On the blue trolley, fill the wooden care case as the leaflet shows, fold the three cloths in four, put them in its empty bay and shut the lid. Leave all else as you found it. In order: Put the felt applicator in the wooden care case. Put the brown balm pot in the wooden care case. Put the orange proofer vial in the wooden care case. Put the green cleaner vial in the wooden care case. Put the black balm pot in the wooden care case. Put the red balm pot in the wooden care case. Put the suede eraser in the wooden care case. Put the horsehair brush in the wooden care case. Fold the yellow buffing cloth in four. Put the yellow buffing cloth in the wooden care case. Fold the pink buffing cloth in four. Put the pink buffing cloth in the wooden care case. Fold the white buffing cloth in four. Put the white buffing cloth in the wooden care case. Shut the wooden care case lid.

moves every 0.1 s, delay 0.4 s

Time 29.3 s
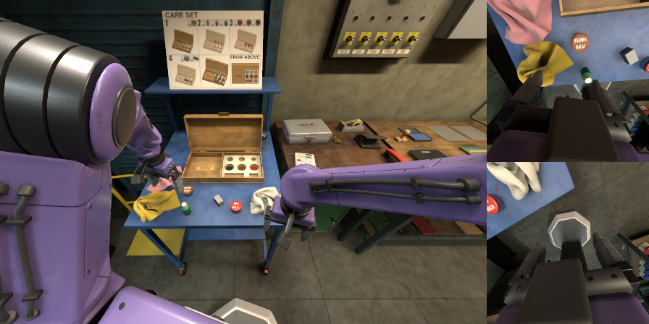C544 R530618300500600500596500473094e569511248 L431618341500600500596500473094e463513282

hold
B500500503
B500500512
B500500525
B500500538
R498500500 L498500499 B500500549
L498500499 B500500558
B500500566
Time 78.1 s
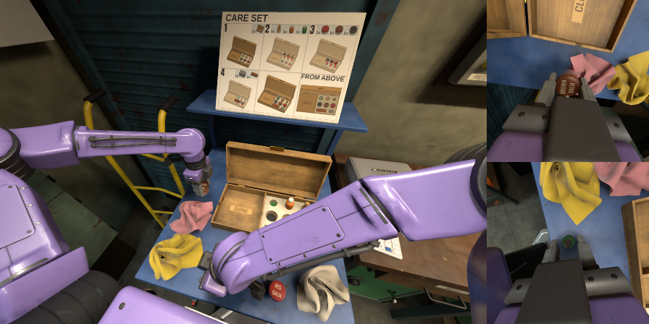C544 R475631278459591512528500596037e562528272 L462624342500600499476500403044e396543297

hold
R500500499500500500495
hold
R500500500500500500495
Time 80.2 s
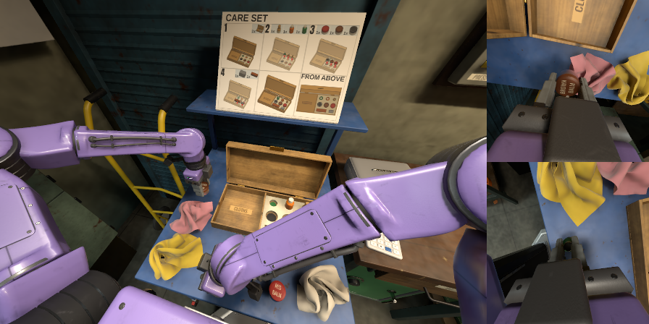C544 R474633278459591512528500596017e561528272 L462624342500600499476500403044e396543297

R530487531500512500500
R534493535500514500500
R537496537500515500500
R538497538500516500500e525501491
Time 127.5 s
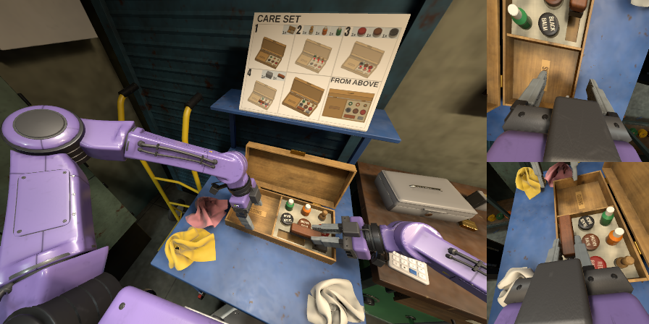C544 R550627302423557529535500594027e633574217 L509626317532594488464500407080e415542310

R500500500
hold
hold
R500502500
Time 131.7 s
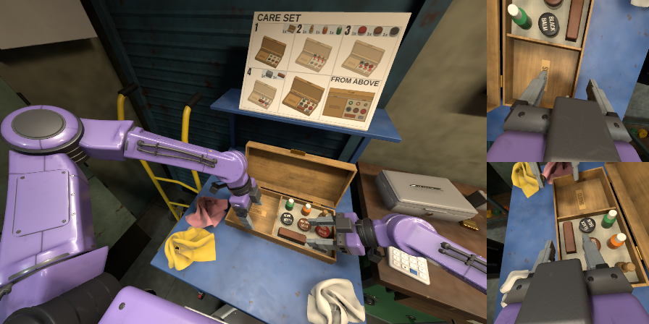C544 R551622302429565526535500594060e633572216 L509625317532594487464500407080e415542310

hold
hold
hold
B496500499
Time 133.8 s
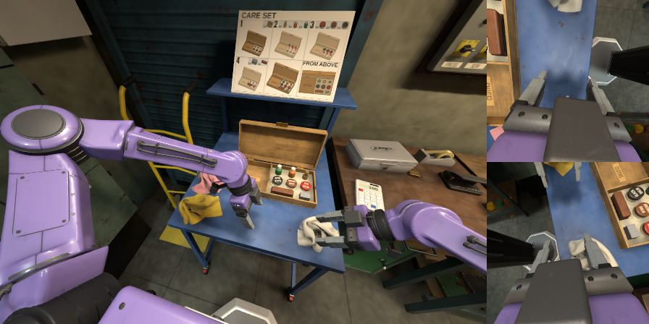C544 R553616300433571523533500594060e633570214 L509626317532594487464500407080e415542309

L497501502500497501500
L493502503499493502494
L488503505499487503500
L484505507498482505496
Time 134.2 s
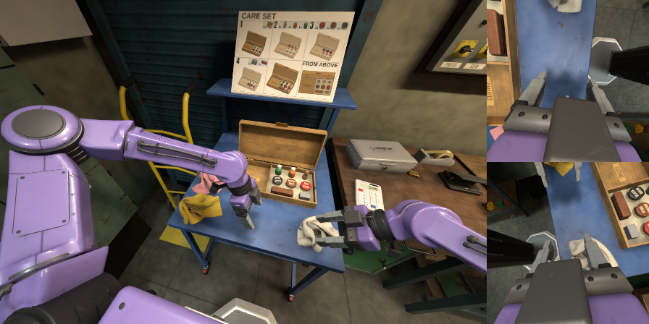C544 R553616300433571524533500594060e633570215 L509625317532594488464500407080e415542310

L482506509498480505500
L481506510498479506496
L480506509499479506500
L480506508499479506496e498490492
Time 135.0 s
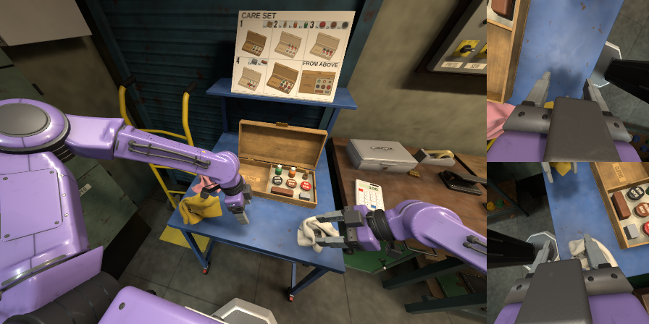C544 R553616300433571524533500594060e633570215 L500628321526596495497495400062e413536305

L480506509498479506500
L480506509498479506497
L480506509499479506500e504491495
L479506508499479506496
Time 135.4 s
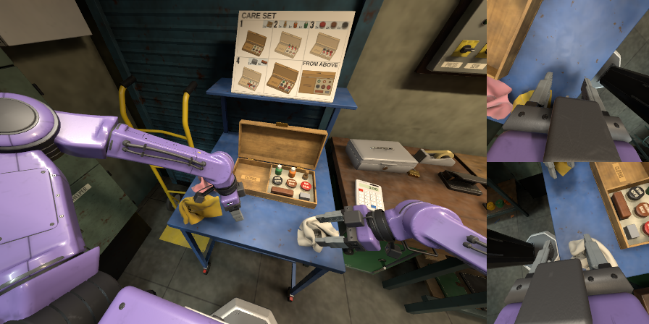C544 R553616300433571524533500594060e633570215 L494630324521598498523493403054e414533302

L480506508498479506500
L480506508498479506496
L480505508498479506500
L480505508498479506496
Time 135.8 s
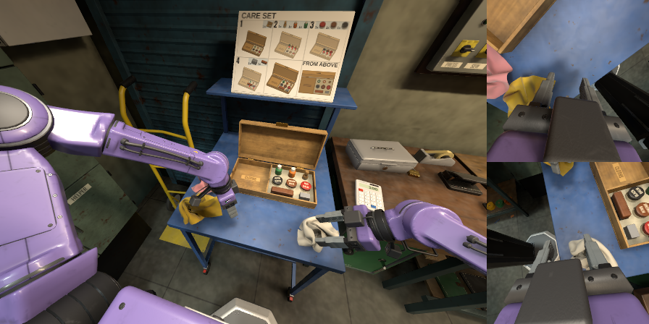C544 R553616300433571524533500594060e633570215 L487632327514599501547494412047e415530301

L480506508498479506500
L481507507498480506500e509496499
L484511506499484505500e509499502
L488515504499488504500e509502505
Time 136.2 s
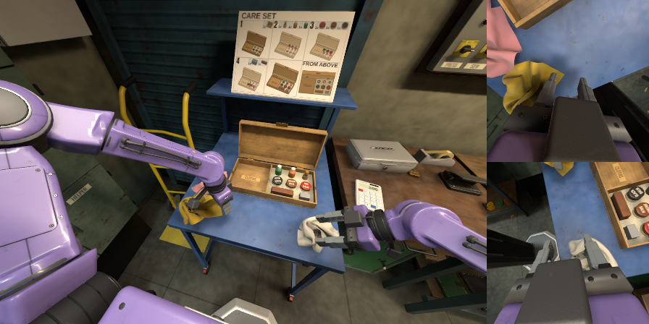C544 R553616300433571524533500594060e633570215 L480634330507600501567496426039e417527299

L493517502500493502500e509503507
L497515501
L499510500
hold
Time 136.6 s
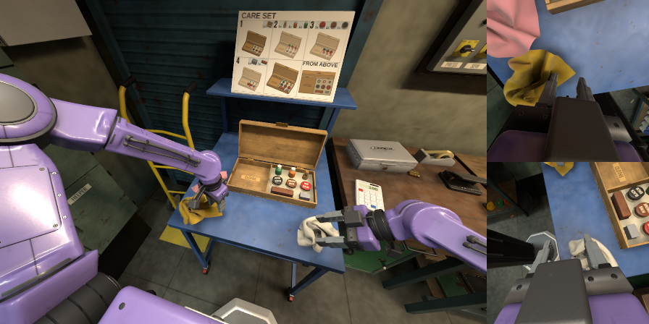C544 R553616300433571524533500594060e633570215 L474637332501600500582499442039e420526300

hold
hold
L500502500
L501505500
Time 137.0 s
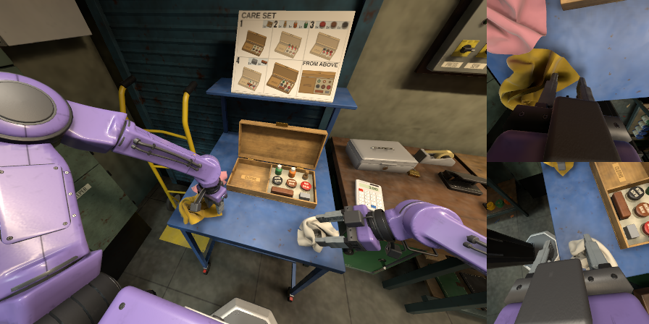C544 R553616300433571524533500594060e633570215 L473642333500600500584500446039e422527301

L501510500
L501513500
L500513500
L500510500
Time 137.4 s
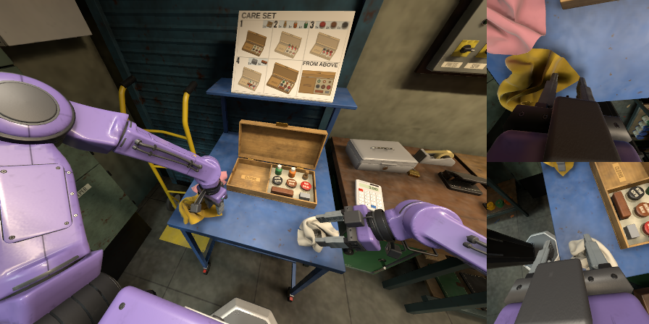C544 R553616300433571524533500594060e633570215 L473642332500600500584500446039e423527302

L500506500
L500504500500500500497
L500504500500500500496
hold
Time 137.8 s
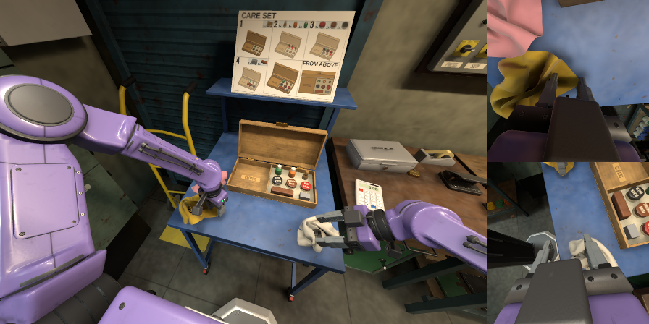C544 R553616300433571524533500594060e633570215 L473646332500600500584500446039e425529304

hold
L499504500500500500503
hold
hold
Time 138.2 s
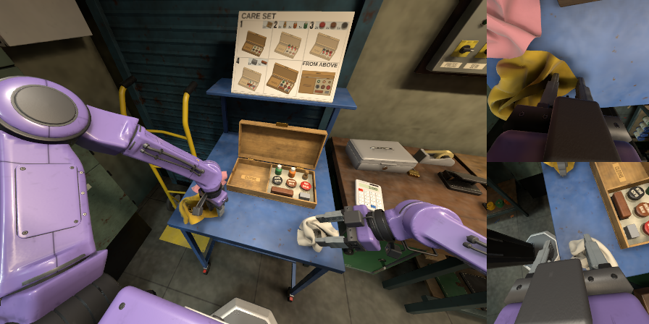C544 R553616300433571524533500594060e633570216 L473647333500600500584500446035e425529305

L499504500500500500492
hold
hold
hold
L499504500499499501494
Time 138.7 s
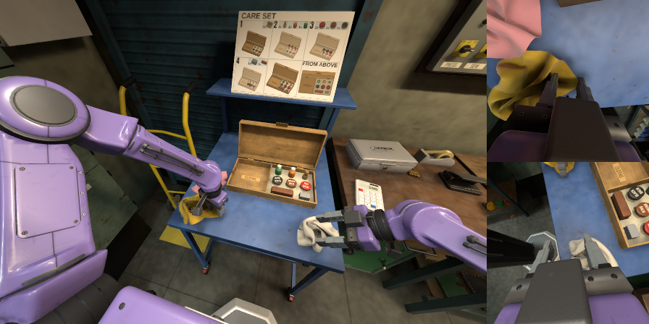C544 R553616300433571524533500594060e633570216 L473647333500600500584500446038e425529304

hold
L499504500500500500493
L499504500500500500500
L499504500500500500494
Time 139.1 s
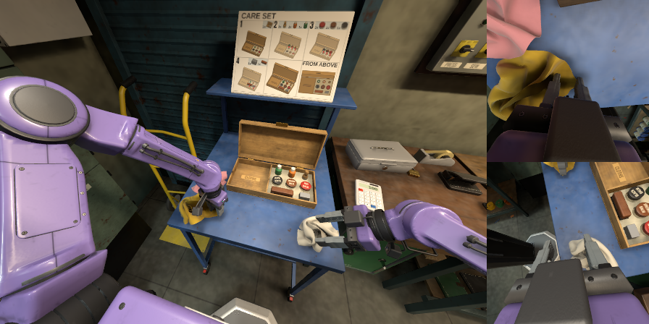C544 R553616300433571524533500594060e633570216 L473647333500600500584500446025e425529304

hold
L499504500500500500494
L499504500500500500494
L499504500500500500495
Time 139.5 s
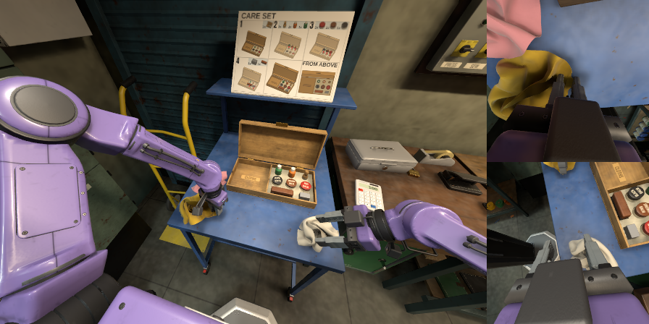C544 R553616300433571524533500594060e633570216 L473647333500600500584500446013e425529304

hold
hold
hold
L499498500500503500500
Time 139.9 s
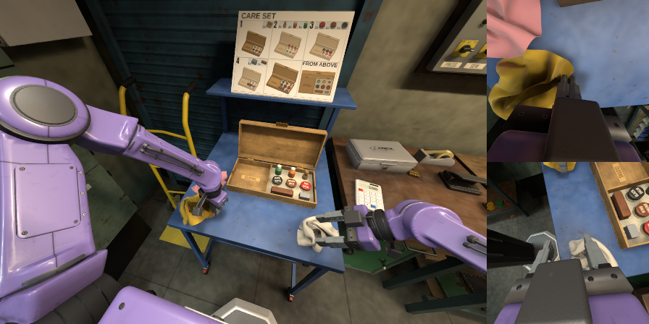C544 R553616300433571524533500594060e633570216 L473647333500600500584500446002e425529304

L499492501500507500500
L499481502501512499500e481498491
L499472502502517498500
L500467502503519497500
L500466502503520496500
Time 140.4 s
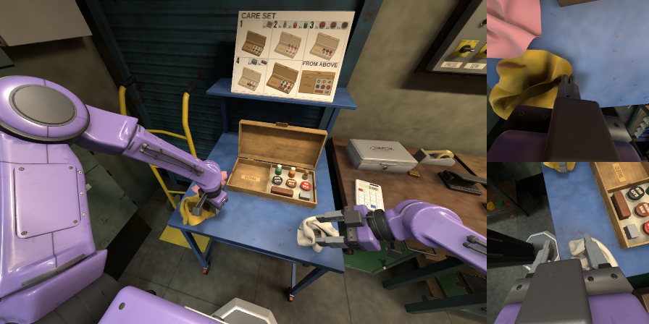C544 R553616300433571524533500594060e633570215 L473646332500600500583500444002e424529304

L502467502503520495500
L504469502504520494500
L505470501504519492500e467509486
L506471501504518491500e466513487
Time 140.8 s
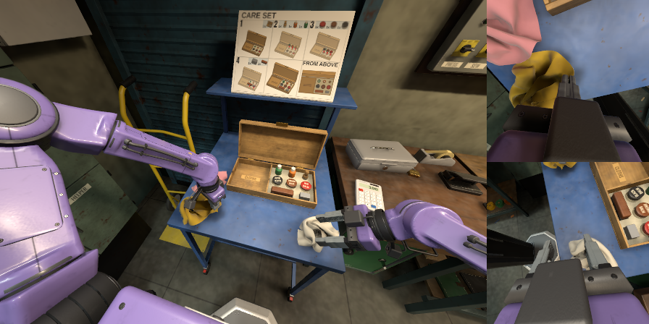C544 R553616300433571524533500594060e633570215 L473636333504600503569500428002e415527299

L506471501504518490500
L507472501504518490500
L507472501504518490500
L507472501504518491500
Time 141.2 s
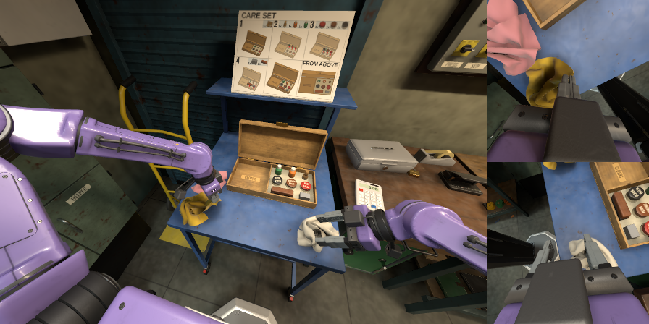C544 R553616300433571524533500594060e633570215 L474626334513599506551498414002e404530293

L508471500504518490500
L508470499504518490500
L509468498503518489500e480525496
L511466497502517488500e482527499
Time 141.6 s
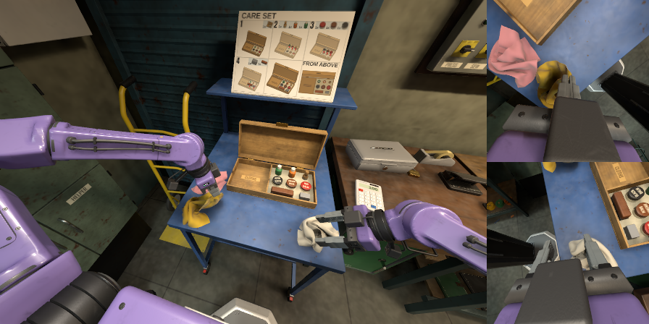C544 R553616300433571524533500594060e633570215 L477616334526596506532498405002e395535289

L513464495501516487500e487524501
L515462494500516487500
L517461493500516486500
L518460492500515486500
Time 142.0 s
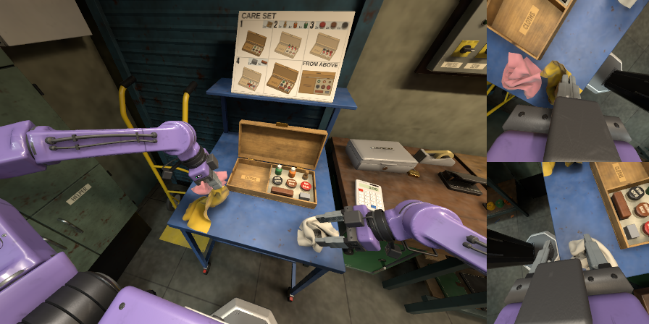C544 R553616300433571524533500594060e633570215 L480605334538592503511499401002e388543288

L518460491499514486500
L519460491499513487500
L521462491499511489500
L523463490499508490500
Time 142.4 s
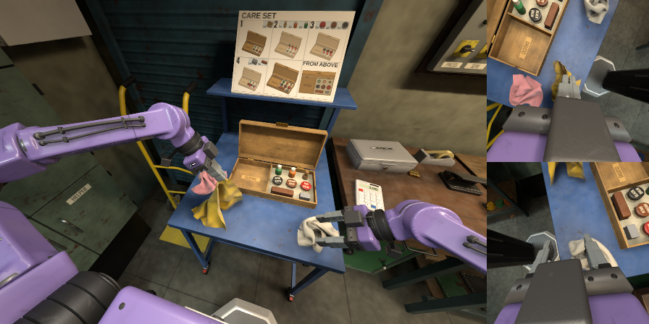C544 R553616300433571524533500594060e633570215 L485592331552585495493499400002e386546288

L524464490498506491500
L524466490498505492500
L520471491498504493500
L516478493499503494500
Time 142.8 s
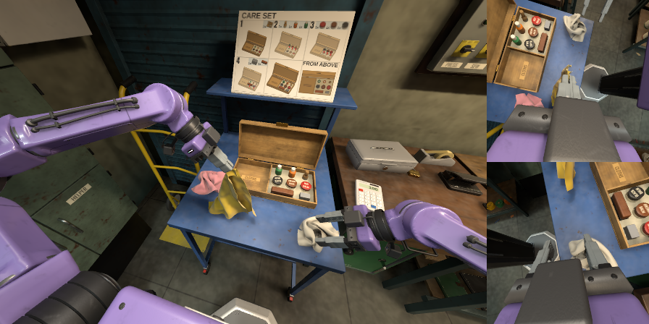C544 R553616300433571524533500594060e633570215 L492579328562578487480500402002e388544289

L509487496
L504494498
hold
hold
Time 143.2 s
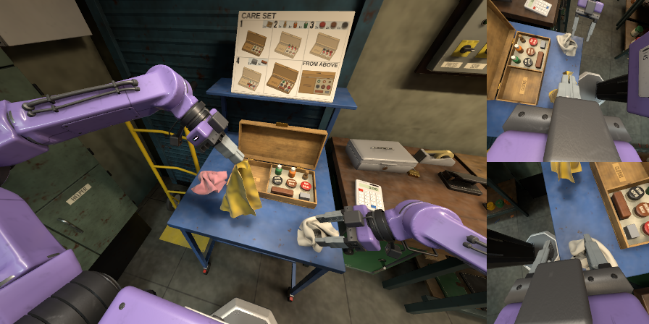C544 R553616300433571524533500594060e633570215 L499569325567572482475500403002e392541290

hold
hold
hold
hold
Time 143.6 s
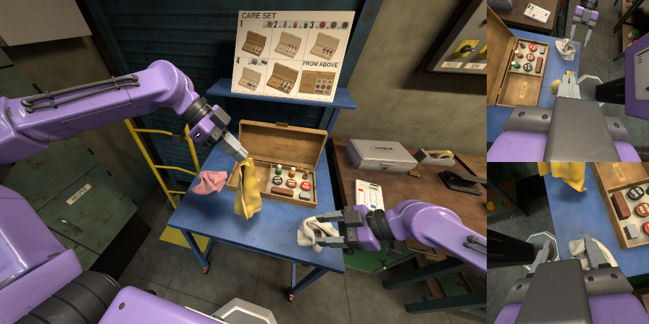C544 R553616300433571524533500594060e633570215 L500567325568571482474500403002e392540291

hold
hold
hold
hold
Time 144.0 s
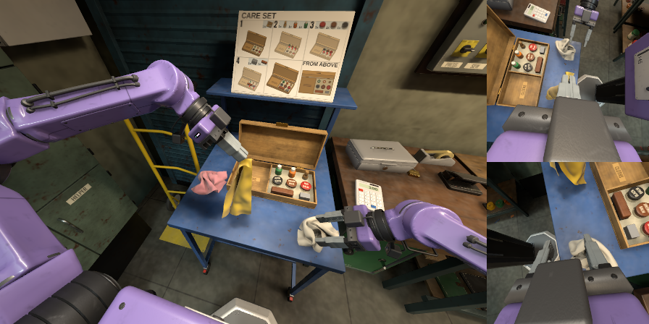C544 R553616300433571524533500594060e633570215 L500567325568571482474500403002e392540291

hold
hold
hold
hold
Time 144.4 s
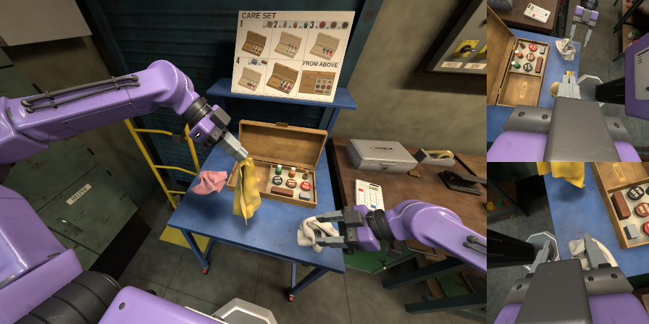C544 R553616300433571524533500594060e633570215 L500567325568571482474500403002e392540291

hold
hold
hold
hold
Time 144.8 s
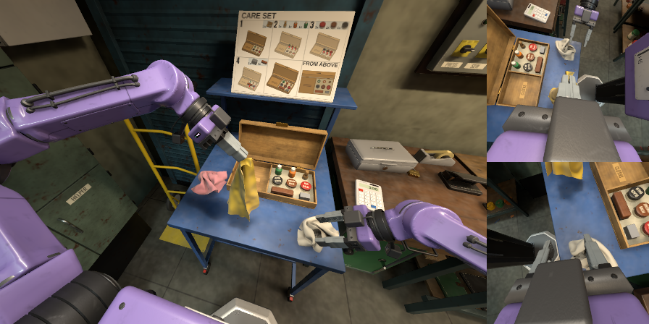C544 R553616300433571524533500594060e633570215 L500567325568571482474500403002e392540291

hold
hold
hold
hold
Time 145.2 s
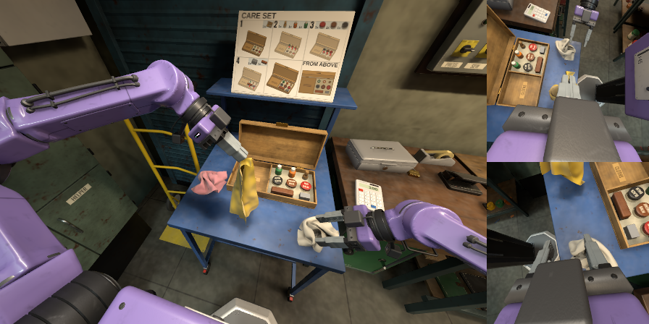C544 R553616300433571524533500594060e633570215 L500567325568571482474500403002e392540291

hold
hold
hold
hold
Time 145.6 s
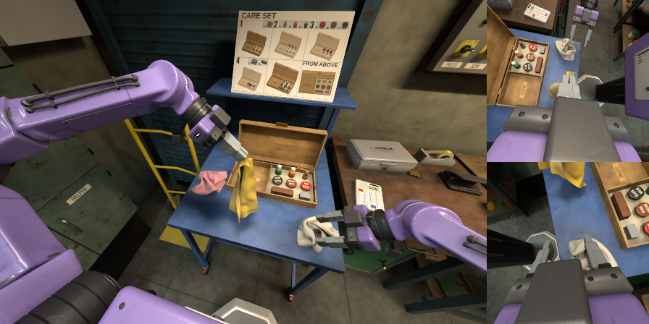C544 R553616300433571524533500594060e633570215 L500567325568571482474500403002e392540291

hold
hold
hold
hold
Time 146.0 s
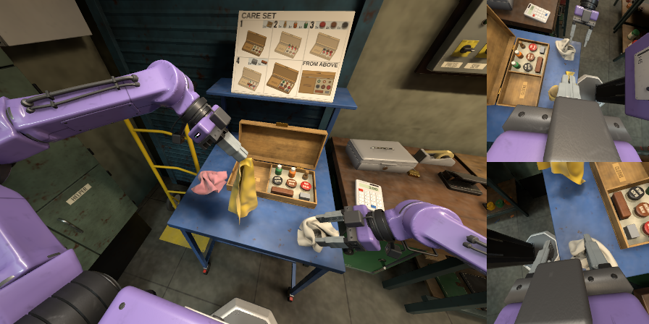C544 R553616300433571524533500594060e633570215 L500567325568571482474500403002e392540291

hold
hold
hold
hold
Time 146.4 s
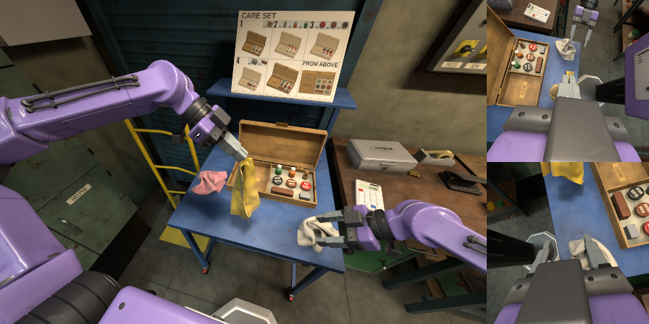C544 R553616300433571524533500594060e633570215 L500567325568571482474500403002e392540291

hold
hold
hold
hold
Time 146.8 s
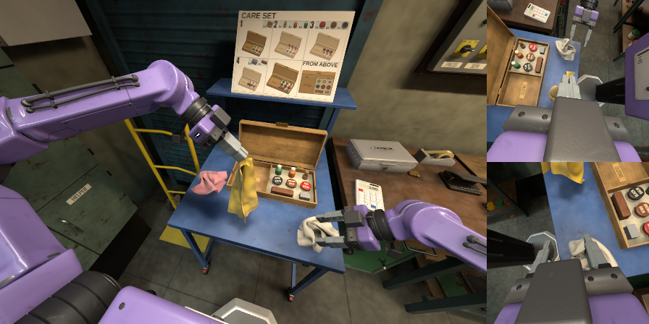C544 R553616300433571524533500594060e633570215 L500567325568571482474500403002e392540291

hold
hold
hold
hold
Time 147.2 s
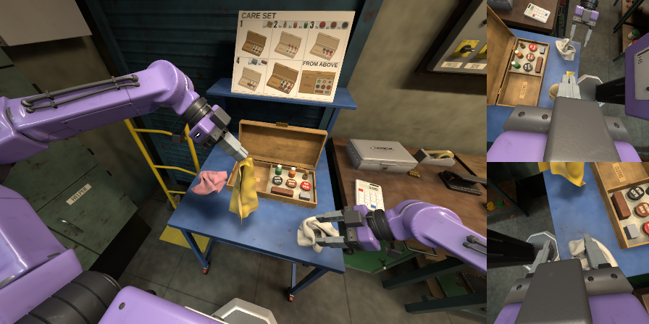C544 R553616300433571524533500594060e633570215 L500567325568571482474500403002e392540291

hold
hold
hold
hold
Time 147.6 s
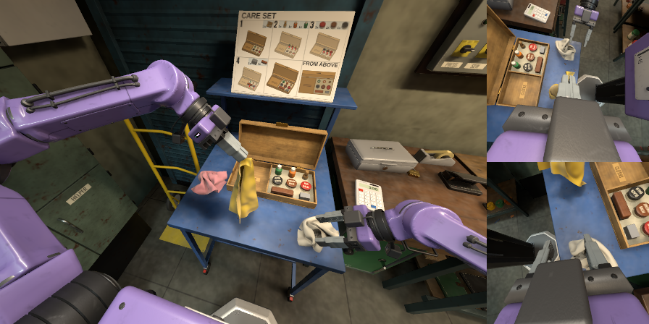C544 R553616300433571524533500594060e633570215 L500567325568571482474500403002e392540291

hold
hold
hold
hold
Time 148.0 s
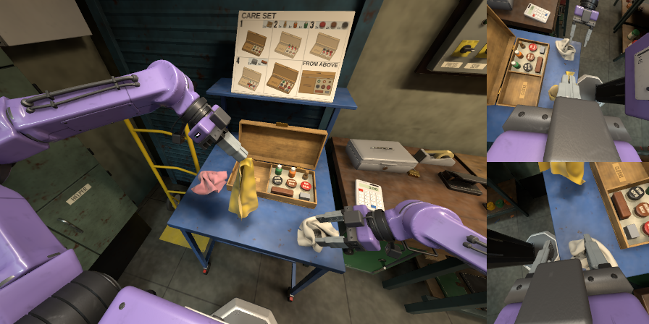C544 R553616300433571524533500594060e633570215 L500567325568571482474500403002e392540291

hold
hold
R498499502500500501500 L500499501500498500500
R496498504501500502497 L500498502500495500500
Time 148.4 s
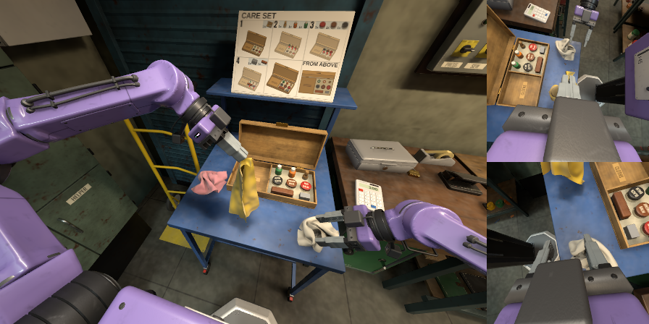C544 R553616300433571524533500594060e633570215 L500567325568571482474500403002e392540291

R494496508501500503500 L500497503500491500500
R492495511501500504500 L500497505500487500500
R490495513501500504500 L499497505500485500500e493504494
R489495513502500504497 L499496506500484500500e492507496
R489494514502500505500 L499496505500484500500e493509498
R490494514502501505500 L499496506500484500500e494508498
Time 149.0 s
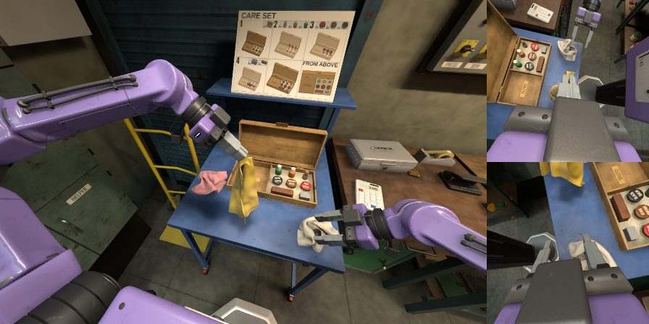C544 R552615302432569524533500594057e633569218 L500567325569571486480500402002e391540289

R490494513502501505500 L500496505500484500500e495507499
R490494513502501505497 L499496506500484500500e495507499
R490494513502500505500 L499496506500484500500
R490494513502500505500 L498496506500484500500e497501497
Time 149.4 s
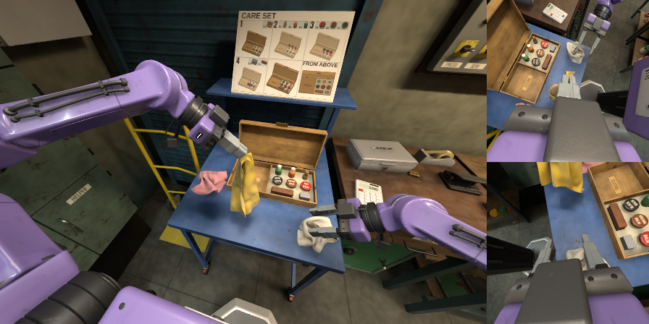C544 R548614306428565525533500594054e632568223 L500566327571571499499500400002e389542288

R490494513502500504500 L498496505500485500500e498501498
R493496509501500503500
L500499502500495500500
hold
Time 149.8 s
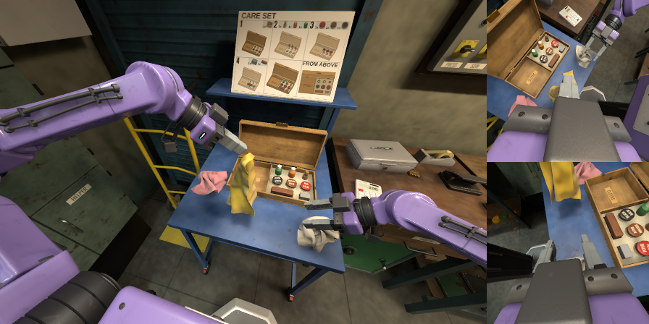C544 R545612311425560527534500594051e632567227 L499564329569571512518500402000e387544287

hold
hold
hold
R499500500500500499485 L499500500500500500510
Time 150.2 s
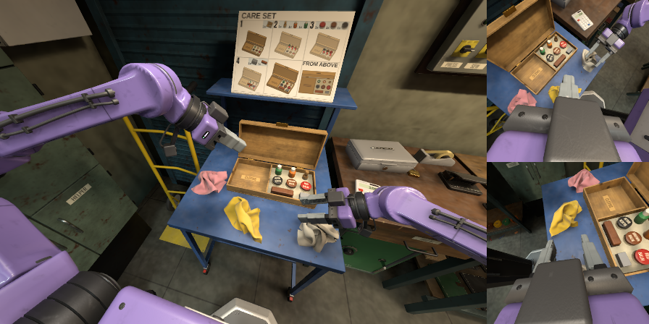C544 R543610314423558527534500594051e631567230 L499564331568571520528500404000e387544287

R497502499499499497500 L497504500500501499506
R494504498499497494500 L494508500500502497500
R489507497498495489500 L489515501501504495506
R485509497498494484503 L484520502501506494508
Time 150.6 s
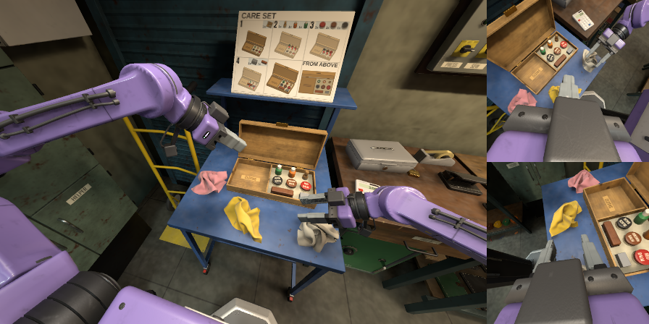C544 R543610314423558528534500594036e631567230 L499564331568571520528500404006e387544287

R482511496498493481500 L481524503501507493500
R482511496498493480500 L480526503501507492504
R482511496497493480500 L480526502501507492500
R483511496497493481500 L480526502501507492504
